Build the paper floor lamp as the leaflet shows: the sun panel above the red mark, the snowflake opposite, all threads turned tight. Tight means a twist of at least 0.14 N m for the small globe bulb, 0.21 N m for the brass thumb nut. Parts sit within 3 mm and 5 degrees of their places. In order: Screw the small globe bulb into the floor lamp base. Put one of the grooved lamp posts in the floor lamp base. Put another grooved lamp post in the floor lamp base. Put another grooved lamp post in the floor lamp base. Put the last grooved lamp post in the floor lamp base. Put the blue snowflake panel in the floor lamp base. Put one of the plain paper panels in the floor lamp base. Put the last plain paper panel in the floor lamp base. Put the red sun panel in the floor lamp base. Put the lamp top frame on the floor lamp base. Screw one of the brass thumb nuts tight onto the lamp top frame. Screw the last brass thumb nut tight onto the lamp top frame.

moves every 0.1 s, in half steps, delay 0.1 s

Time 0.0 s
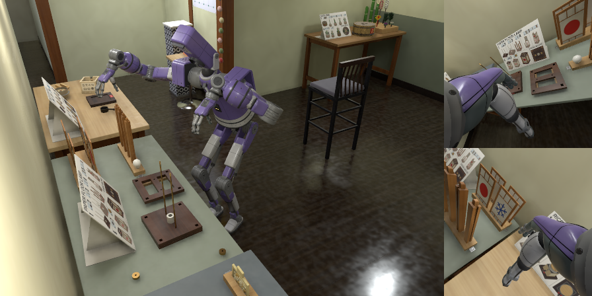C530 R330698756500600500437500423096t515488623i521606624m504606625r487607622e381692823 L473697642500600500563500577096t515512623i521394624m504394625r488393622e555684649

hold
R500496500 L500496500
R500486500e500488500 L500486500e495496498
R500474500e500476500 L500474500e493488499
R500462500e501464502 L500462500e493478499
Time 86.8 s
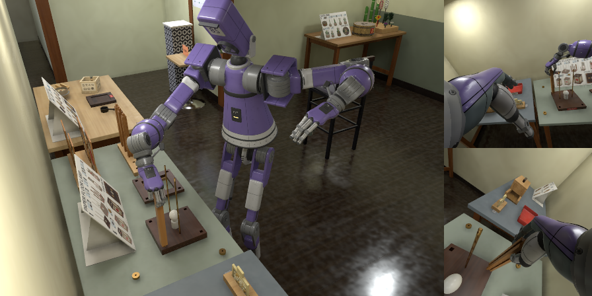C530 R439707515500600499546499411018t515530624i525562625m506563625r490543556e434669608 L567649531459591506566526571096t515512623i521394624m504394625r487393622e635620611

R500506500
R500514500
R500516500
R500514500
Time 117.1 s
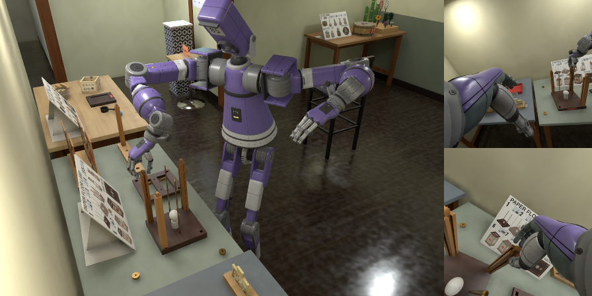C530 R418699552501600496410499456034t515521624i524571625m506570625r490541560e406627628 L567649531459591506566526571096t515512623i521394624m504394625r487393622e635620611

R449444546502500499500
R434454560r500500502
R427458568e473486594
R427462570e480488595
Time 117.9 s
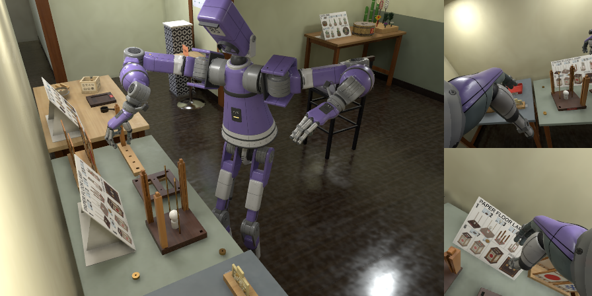C530 R393679577501600497410499456040t515519625i524574625m506574625r490540566e398621663 L568649531458591506566526571096t515512623i521394624m504394625r487393622e635620611

R454496597502500499500
R460502598
R464504598
R467510604
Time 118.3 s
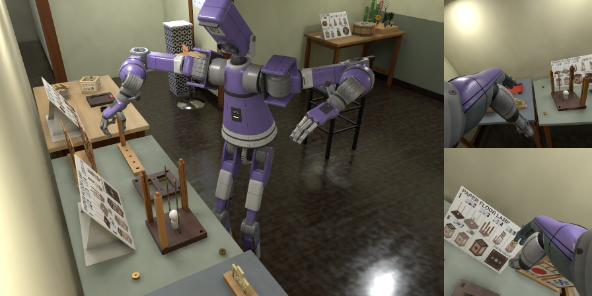C530 R382678601501600498411500455040t515519625i524575625m507575625r490540566e402630692 L567649531458591506566526571096t515512623i521394624m504394625r487393622e635620611

R471512604
R473512603503498501500
R470514602e559550582
R469514605e562554576
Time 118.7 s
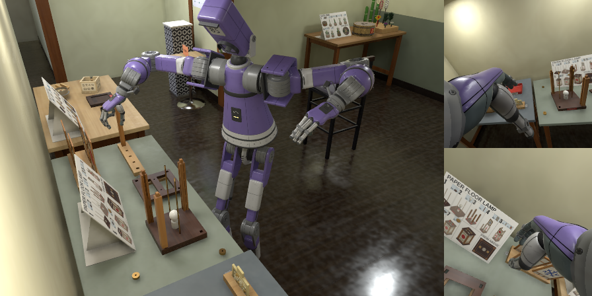C530 R376681623500600499411500454040t515519625i524575625m507575625r490540566e413640712 L567649531458591506566526571096t515512623i521394624m504394625r487393622e635620611

R472514601e565550564
R471512604500500500500
R472514601
R470510602
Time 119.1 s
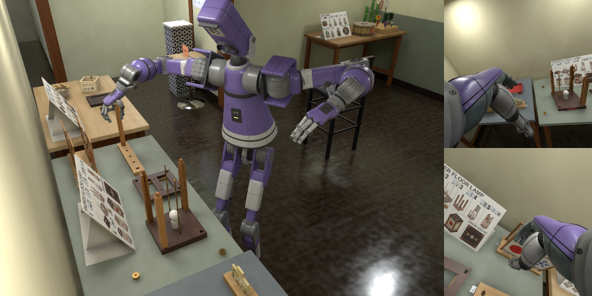C530 R370684646500600499411500454040t515519625i524575625m507575625r490540566e428649725 L567649531459591506566526571096t515512623i521394624m504394625r487393622e634620611

R471514604502498499500e559522538
R470514602t500499500e553522530
R470514602e545516522
R471516604e538512517
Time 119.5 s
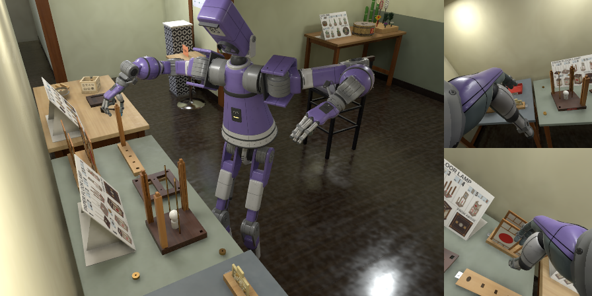C530 R364686668501600499412500453041t515519625i524575625m507575625r490540566e439653731 L568649531459591506566526571096t515512623i521394624m504394625r487393622e635620611

R472512601e531510513
R470512602501500502500e525508510
R471514604e517502507
R472512601e511502504
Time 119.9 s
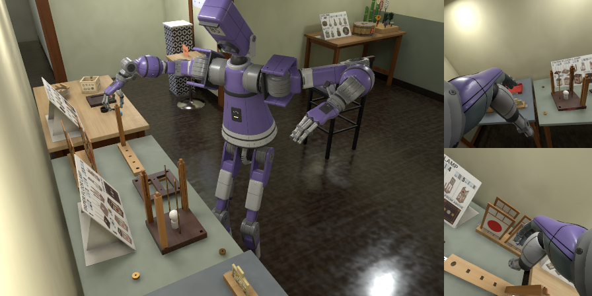C530 R358689690500600499412500453041t515519625i524575625m507575625r490540566e445655734 L568649531459591506566526571096t515512623i521394624m504394625r487393622e635620611

R472512601503498501500e502504499
R472512601
R475512589
R480508568
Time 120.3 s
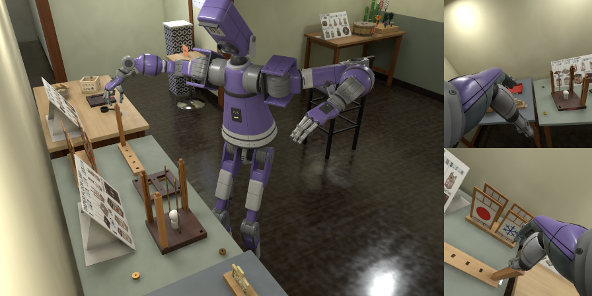C530 R353692710500600500412500452041t515519625i524575625m507575625r490540566e444655733 L568649531458591506566526571096t515512623i521394624m504394625r487393622e635620611

R488504539
R497502513
hold
hold
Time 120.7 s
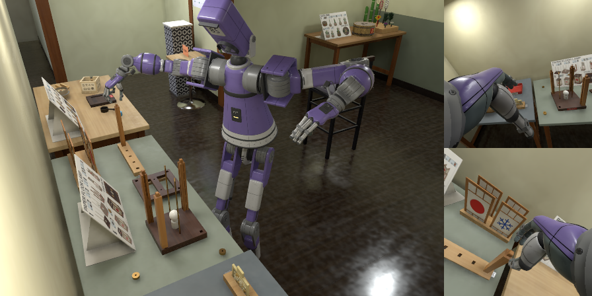C530 R350693719500600500412500452041t515519625i524575625m507575625r490540566e443654733 L567649531459591506566526571096t515512623i521394624m504394625r487393622e635620611

hold
R500522500t500501500i500499500m500499500
R499544498t500503500i500497500m500497500
R500558500t500505500i499498500m500498500
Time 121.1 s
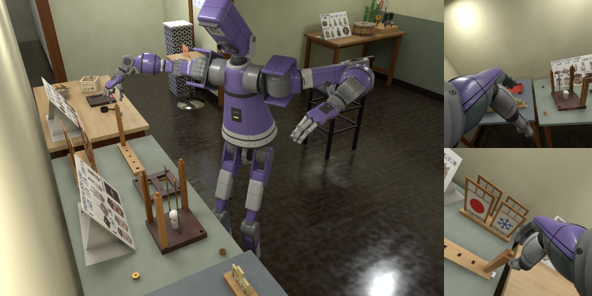C530 R350695719500600500412500452041t515519625i524575625m507575625r490540566e443655733 L567649531459591506566526571096t515512623i521394624m504394625r487393622e635620611

R500564500t501511498i499495499m500495499r500501498
R500562500t500501500i500499500m499500500r500500501
R500550500t501506499i500496500m500496500r500500499
R500530500t500498501i500500501m500499501r500500501
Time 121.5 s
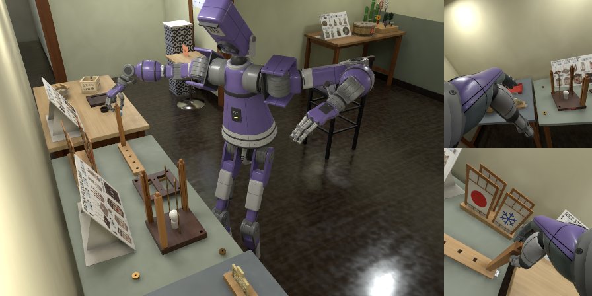C530 R350707719500600500412500452029t515526624i523570625m506571625r490541565e443659731 L567649531459591506566526571096t515512623i521394624m504394625r487393622e635620611

Rt500503500i500496500m500496500
Rt500502500i500495500m500495500r500500501
Rt500504500i500494500m500495500
Ri500495500m500495500
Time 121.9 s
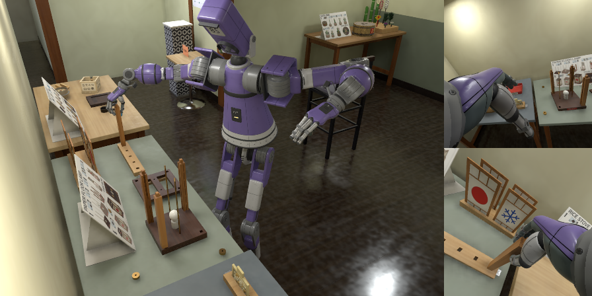C530 R350711719500600500412500452025t515527624i524567625m506568625r490541566e443661731 L567649531459591506566526571096t515512623i521394624m504394625r487393622e635620611

Rt500498500i500495500m500495500
Rt500502499i500498499m500499499
Rt501512497i499495498m500496498r500500498
Rt502523493i499492497m500493496r500500497
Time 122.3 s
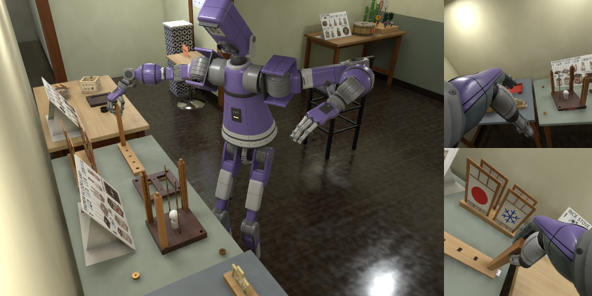C530 R350711719500600500412500452022t515526624i524563625m506563625r490540566e443661731 L567649531459591506566526571096t515512623i521394624m504394625r487393622e635620611

Rt502525492i498489497m499490496
R500496500r500500497
R500492500i498488496m499489496r500500497
R500486500e500500500
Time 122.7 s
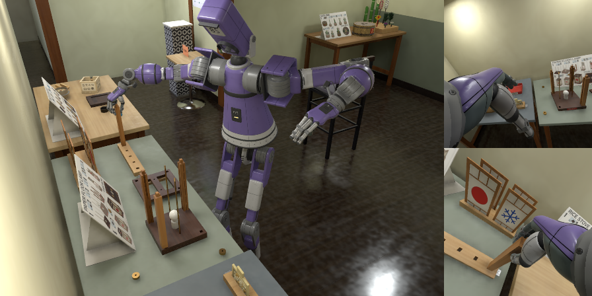C530 R350711719500600500412500452018t515530624i523564626m506564625r490540562e443661731 L567649531459591506566526571096t515512623i521394624m504394625r487393622e635620611

R500480500r500500497
R500474500
R499468498
R500466500r500501497
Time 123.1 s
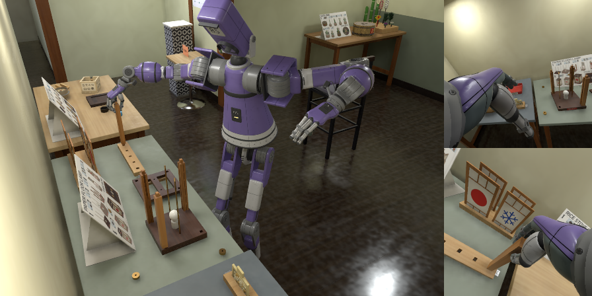C530 R350707719500600500412500453018t515530624i523563625m506563625r490540559e443660731 L567649531459591506566526571096t515512623i521394624m504394625r487393622e635620611

R500466500
R500478500
Rr500501499
hold
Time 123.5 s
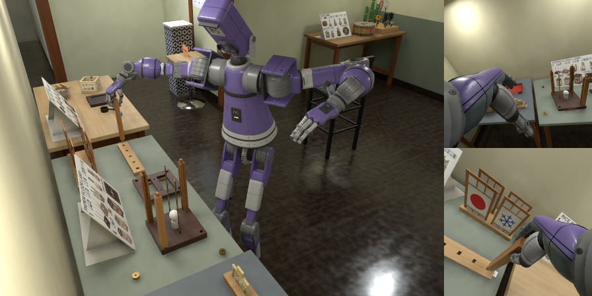C530 R350701719500600500412500452018t515530624i523563625m506563625r490541557e443657732 L567649531459591506566526571096t515512623i521394624m504394625r487393622e635620611

hold
R500478482500496500500
R500454460500490500500
R500436442500486500500
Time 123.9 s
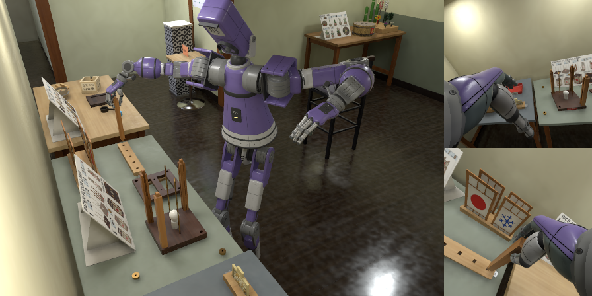C530 R350698716500600500413500451018t515530624i523563625m506563625r490542556e442655732 L567649531459591506566526571096t515512623i521394624m504394625r487393622e635620611

R502424432500484500500e478480495
R502418428500484500500
R501416426500484500500
R500418424499484498500
